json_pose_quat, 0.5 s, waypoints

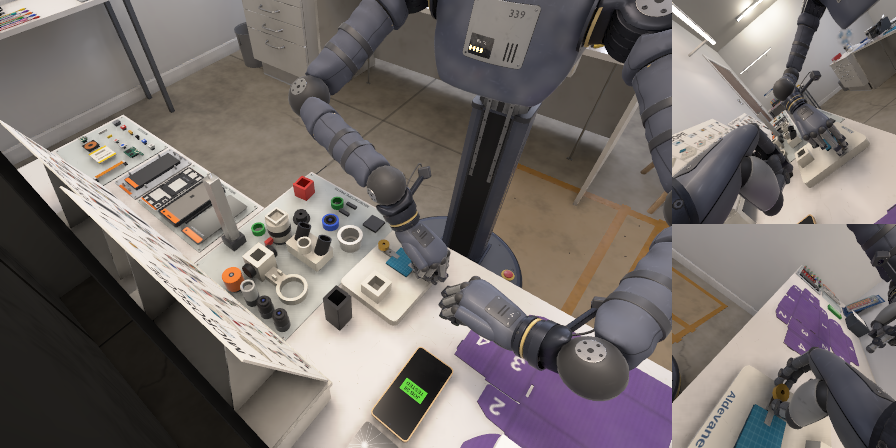R 463 68 40, 0 1 -100, 12 99 0, 17, tips 14 29 124, 24 60 125, 6 62 125, -10 43 56, -22 42 51. L 571 167 147, -11 -49 -87, 18 85 -50, 0, tips 21 -44 80, 18 -47 124, 6 -44 74, -10 -40 66, -22 -39 60. Base. Camera 942 232 754, -50 -42 -75, -59 80 -5
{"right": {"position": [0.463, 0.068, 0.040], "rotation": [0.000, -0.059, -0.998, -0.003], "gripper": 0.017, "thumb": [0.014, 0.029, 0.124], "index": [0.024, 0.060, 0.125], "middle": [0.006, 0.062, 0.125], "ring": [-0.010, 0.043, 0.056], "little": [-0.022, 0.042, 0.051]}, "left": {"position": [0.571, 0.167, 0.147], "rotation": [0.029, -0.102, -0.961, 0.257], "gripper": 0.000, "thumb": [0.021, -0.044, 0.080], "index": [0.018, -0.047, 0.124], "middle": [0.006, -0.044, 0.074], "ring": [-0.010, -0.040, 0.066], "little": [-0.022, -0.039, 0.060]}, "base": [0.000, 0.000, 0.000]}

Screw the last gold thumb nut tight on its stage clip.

{"right": {"position": [0.464, 0.068, 0.040], "rotation": [0.002, -0.254, -0.967, -0.001], "gripper": 0.002, "thumb": [0.018, 0.058, 0.114], "index": [0.021, 0.049, 0.121], "middle": [0.005, 0.048, 0.118], "ring": [-0.011, 0.043, 0.056], "little": [-0.022, 0.041, 0.051]}, "left": {"thumb": [0.022, -0.045, 0.081], "index": [0.017, -0.048, 0.125], "middle": [0.006, -0.043, 0.074]}}
